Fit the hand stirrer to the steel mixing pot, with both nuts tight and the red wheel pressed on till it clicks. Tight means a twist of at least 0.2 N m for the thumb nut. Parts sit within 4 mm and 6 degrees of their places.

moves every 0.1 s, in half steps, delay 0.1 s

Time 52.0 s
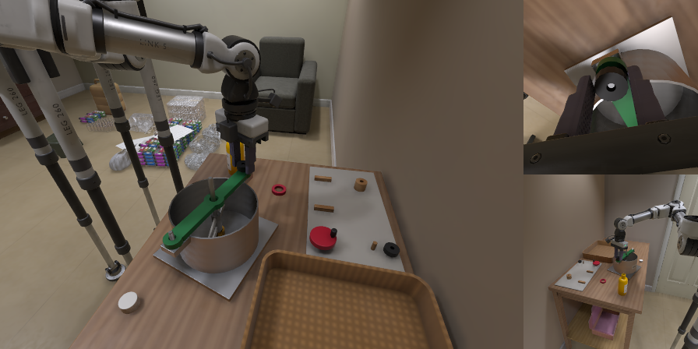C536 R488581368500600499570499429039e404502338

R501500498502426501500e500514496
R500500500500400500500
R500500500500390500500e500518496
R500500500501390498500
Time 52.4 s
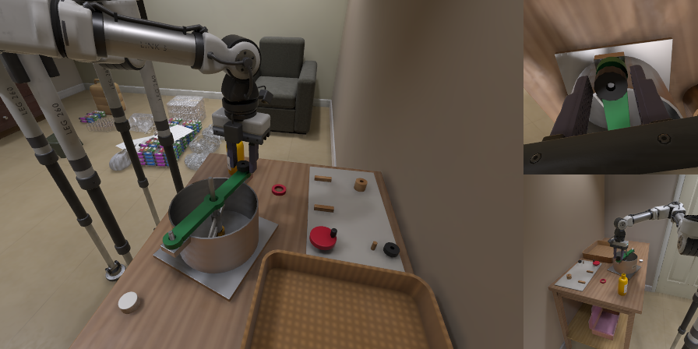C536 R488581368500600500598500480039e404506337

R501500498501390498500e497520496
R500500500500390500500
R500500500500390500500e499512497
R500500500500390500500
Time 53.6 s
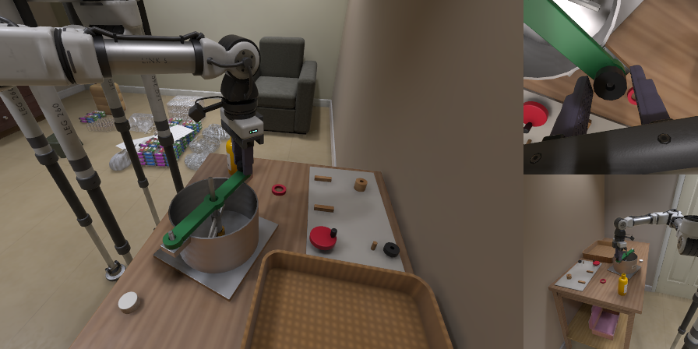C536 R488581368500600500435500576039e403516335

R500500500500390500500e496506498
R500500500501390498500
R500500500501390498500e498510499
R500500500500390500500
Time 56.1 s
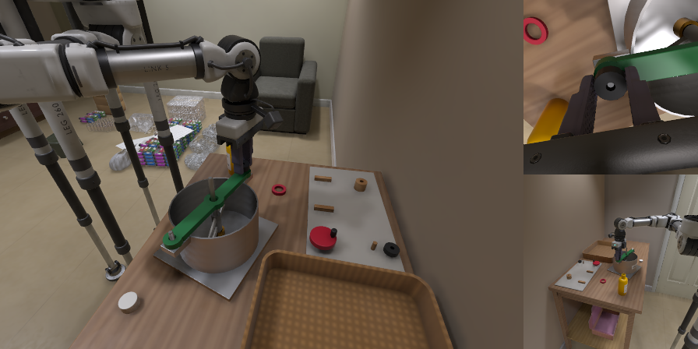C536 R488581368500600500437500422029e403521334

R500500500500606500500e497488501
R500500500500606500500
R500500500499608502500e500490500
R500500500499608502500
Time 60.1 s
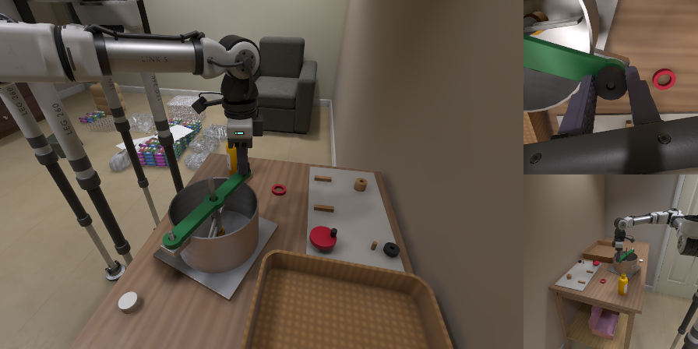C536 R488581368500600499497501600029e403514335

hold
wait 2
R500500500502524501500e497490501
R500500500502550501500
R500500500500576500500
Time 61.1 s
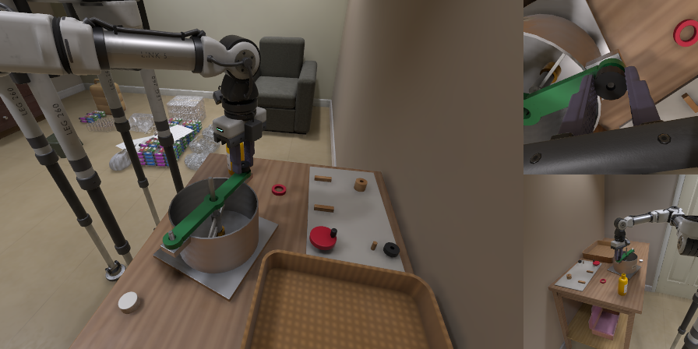C536 R488581368500600500578500563029e403510336

R500500500500570500500
R500500500500562500500e501488503
R500500500500560500500
R500500500500546500500
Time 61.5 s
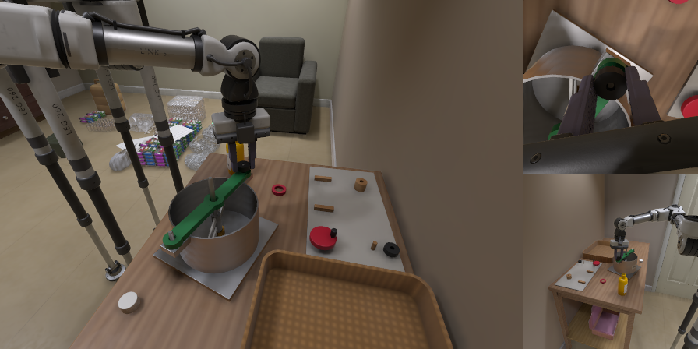C536 R488581368500600500598500520029e404508336

R500500500500530500500
R500500500500524500500
R500500500500494500500
hold
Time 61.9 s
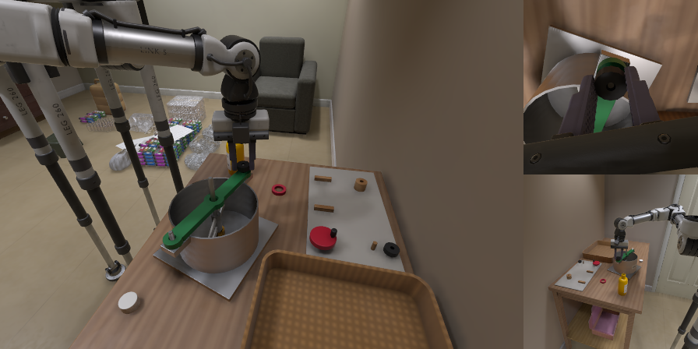C536 R488581368500600500600500509029e404508336

hold
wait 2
R500500500500510500500
R500500500500522500500
R500500500500520500500
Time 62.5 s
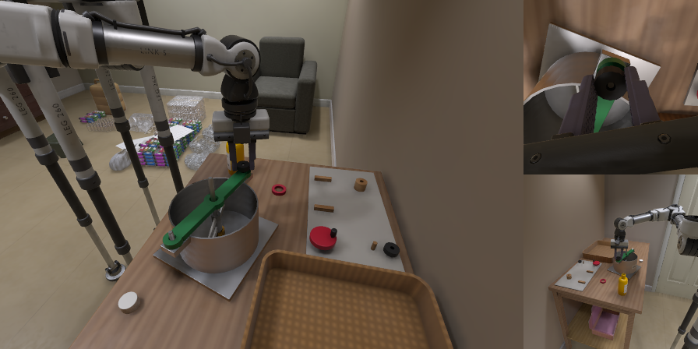C536 R488581368500600500600500507029e404508336

hold
hold
R500500500500506500514
hold
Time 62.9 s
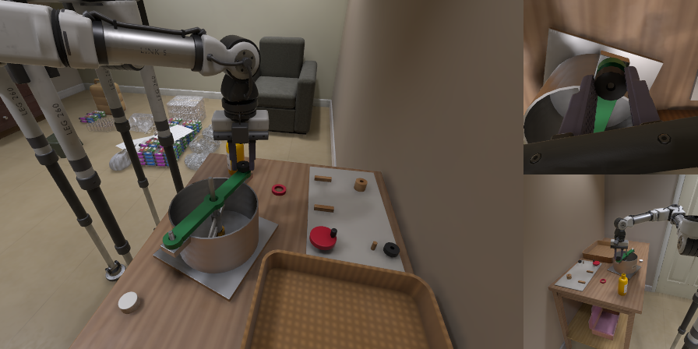C536 R488581368500600500600500502028e404508336

hold
hold
hold
hold
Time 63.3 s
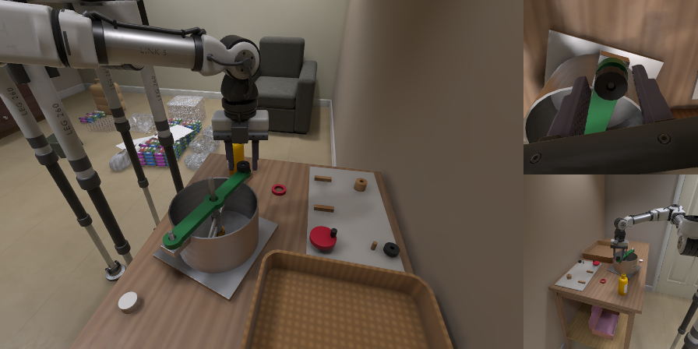C536 R488581368500600500600500500042e404508336

hold
hold
R503486499500498500500
R506472497500496500500e503482504
R518466492499492497500e509482505
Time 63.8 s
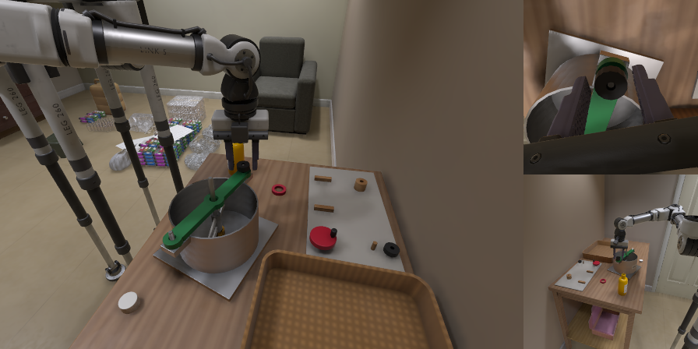C536 R488579368500600500600500501042e404506337

R533466486497486496500e517488502
R551470478498480495500e530496500
R566474472497474494500
R575486468495468493500
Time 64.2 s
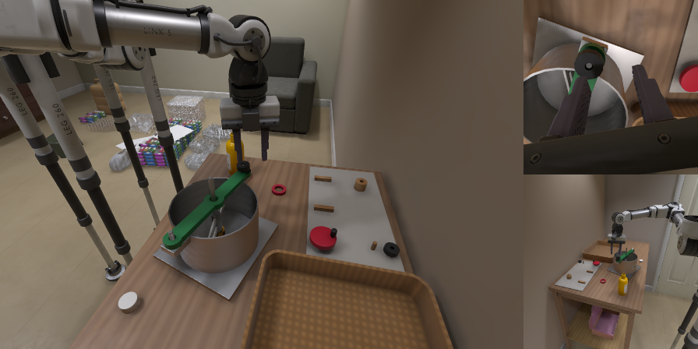C536 R497572364503600499599497513042e410505337

R578496465495466493500
R579508464494466490500e552520501
R578520465494466490500e551520503
R577530467493466492500e551528503
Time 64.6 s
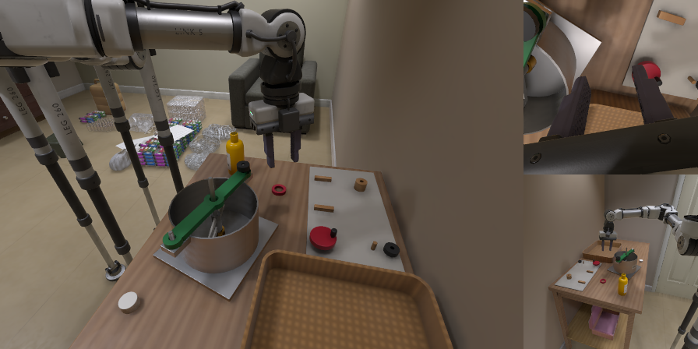C536 R514572357510599497592492538042e421509337

R577538467491466491500e548530504
R576544466491464491500
R573544467490464492500
R575546468489466491500
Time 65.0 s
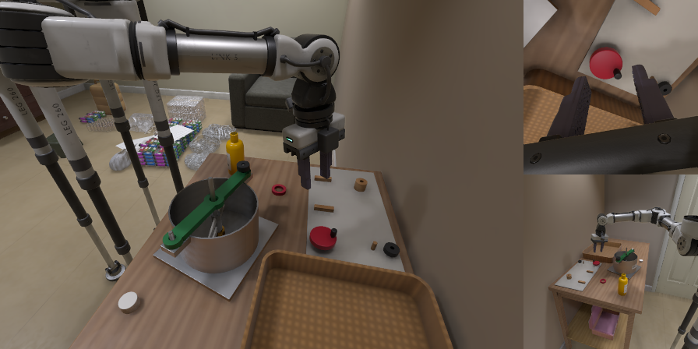C536 R531580350516598495579490561042e433517338

R575546468489468491500e550532514
R575546468489466491500e550532516
R576546466489466491500e553532520
R575546468489466491500
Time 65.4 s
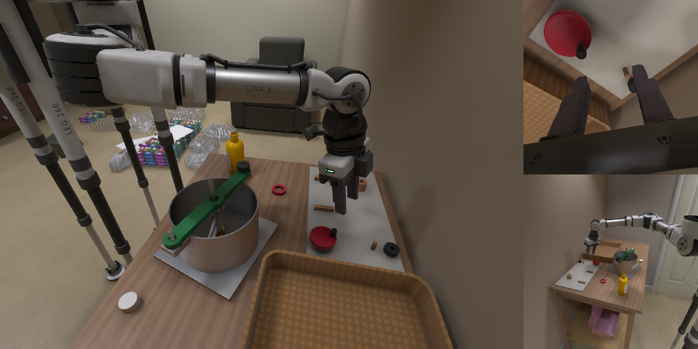C536 R547590343523597492560492580042e444524342

R573544467488468493500
R567540469488470493500
R560536474488474493500
R547528480489480494500
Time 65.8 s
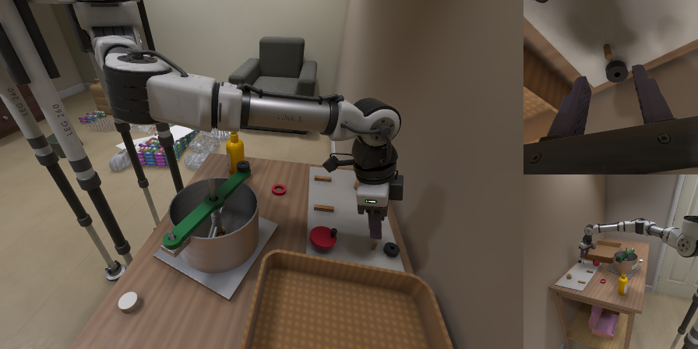C536 R562599337529595490539497592042e456532349

R533520486493486496500e528512520
R519512490496492498500e516504513
R510506494499496497500
hold
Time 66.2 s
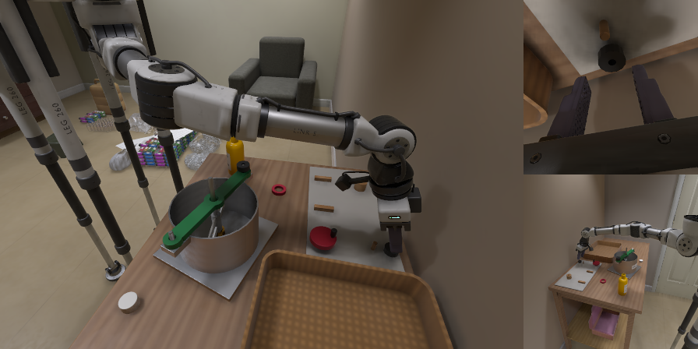C536 R568603334532594489530500595042e460535352

hold
R500500500
hold
R502502501
R501512503
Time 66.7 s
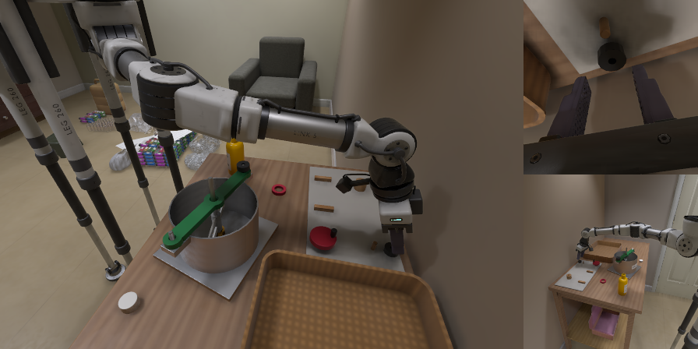C536 R569603334533594490530500595042e460535352

R502524505
R503534504
R503534504
R501528503
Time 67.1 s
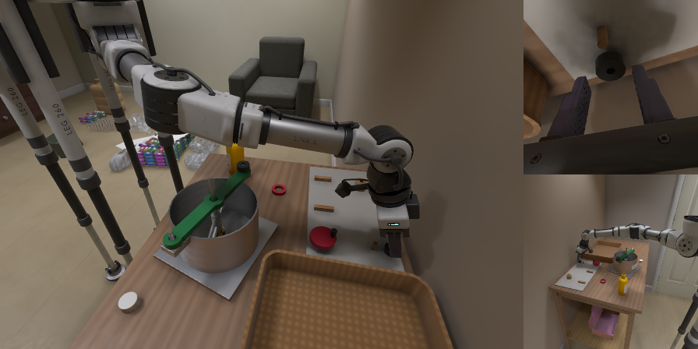C536 R569609335533594490530500595042e461538353

R500518500
R500508500
hold
hold
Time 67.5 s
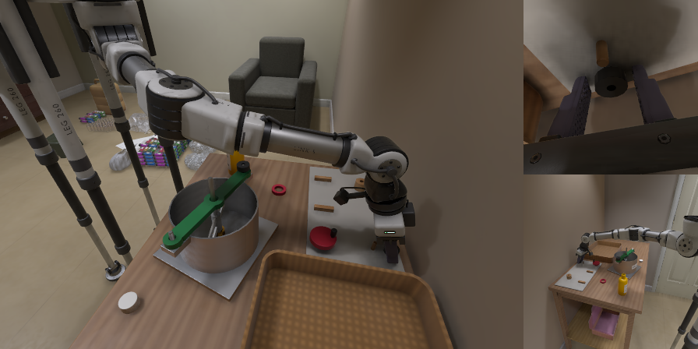C536 R569612335533594490530500595042e461540353

R500500500
R500500500498498499460
R500500500500498500460
R500500500500500500460
R500500500500502500462
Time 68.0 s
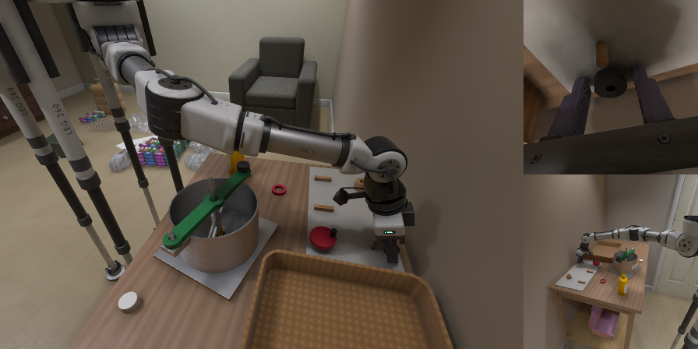C536 R569612335533594490529500596031e461540353

hold
hold
hold
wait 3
R498488499499498502500
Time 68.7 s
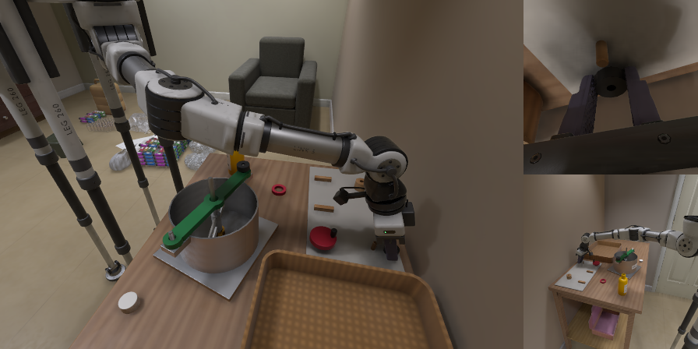C536 R569612335533594489530500595029e461540353

R491472500499496502500
R476460498499490502500e476470478
R460454494501484503500
R440452492501478503500
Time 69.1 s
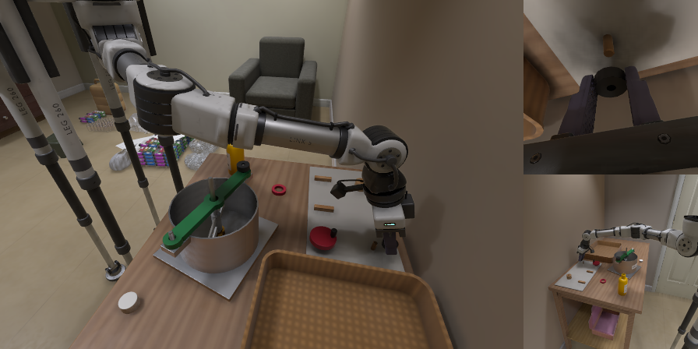C536 R564604334532594491523502597029e456534349

R425452491500472504500
R410452489502466505500e414468457
R404454488502464505500
R399456488502462505500
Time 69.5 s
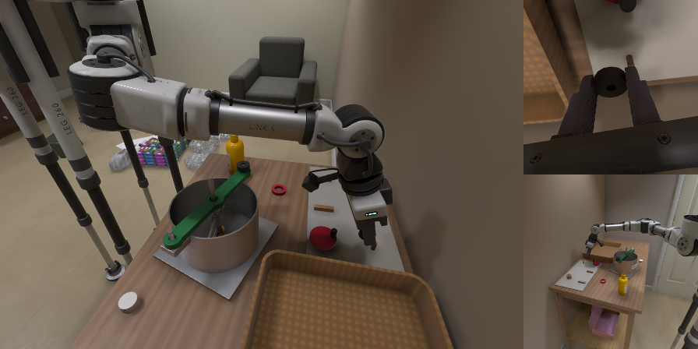C536 R546594332531595498500502600029e437528339

R399456488502460505500
R399456488500460504500
R401456489501462503500
R401456489504462502500e415476492
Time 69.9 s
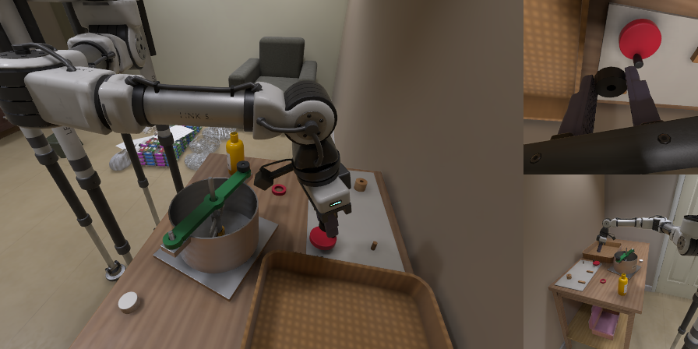C536 R524585329527596506471502596029e417526335

R399456488504462502500
R398456487502462501500
R398460487503460499500
R398468487503460499500e423498508
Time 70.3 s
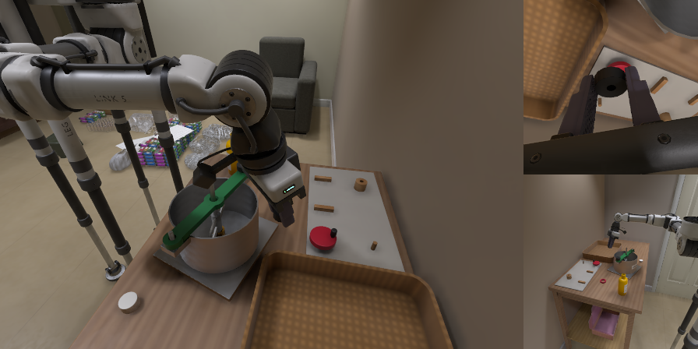C536 R502576326523596515445500584029e399523335

R398476487503462499500e423496512
R393484487504462497500e421502516
R393490487505462496500
R402496487504466497500
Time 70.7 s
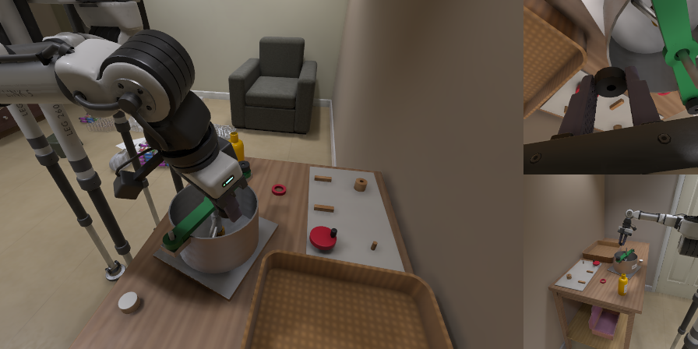C536 R479572323520595523424500565029e381524338

R413500489504470497500
R434500491504476497500e456506517
R453500495503484499500
R471500495500490500500
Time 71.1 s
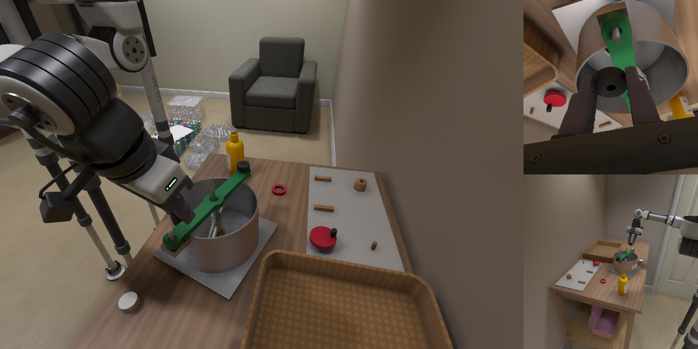C536 R464572321517594529414500550029e372526341

R486498497500494500500
R496500500
hold
hold
hold
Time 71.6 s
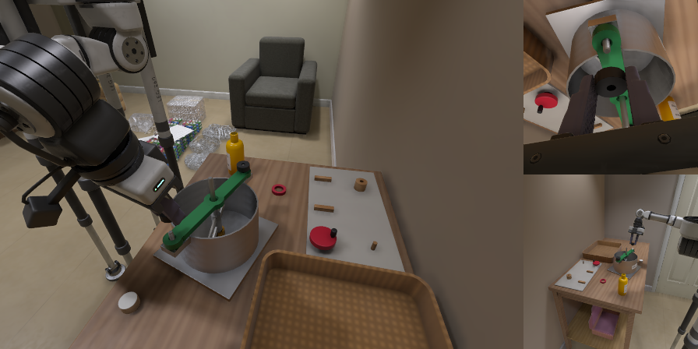C536 R462572321516594529412500548029e371526342

R498502499
R497506496
R498508495
R498510495
R498510495
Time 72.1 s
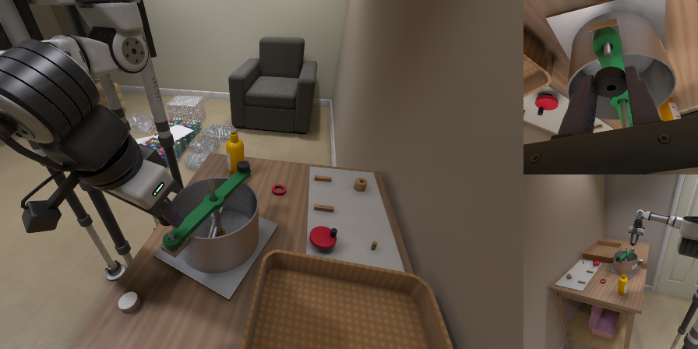C536 R462573320516594529412500548029e371527342

R498510495
R498508495499500502500
R497508496
R499510497
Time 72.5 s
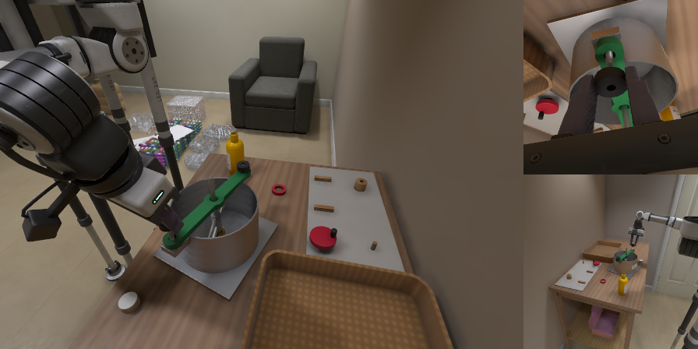C536 R462575319515595529412499548029e371528342

R500512500
R500510500
R500510500
R500510500
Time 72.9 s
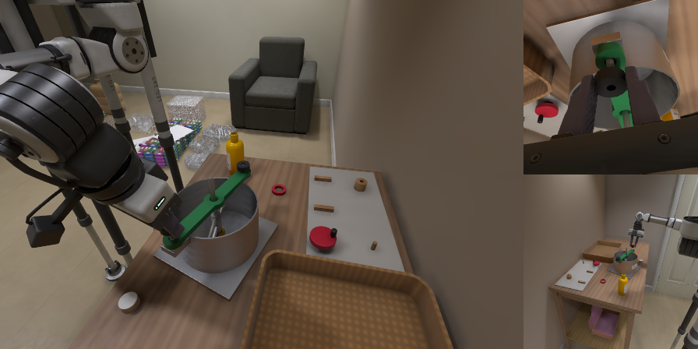C536 R462577319515594529412499548029e371529342

R500510500
R500512500
R501516498
R501520498
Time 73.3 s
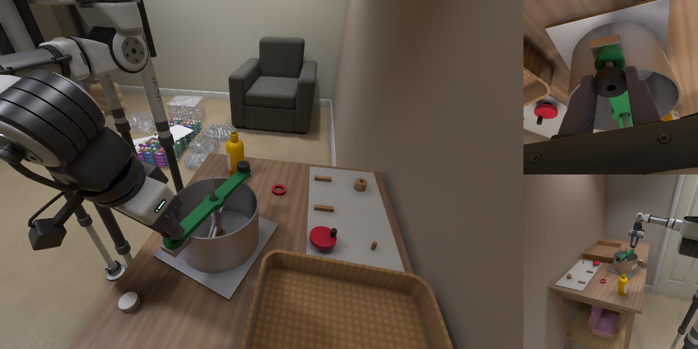C536 R461580319515594529412499548029e371531342

R501512498
R501508498e500498500
hold
hold
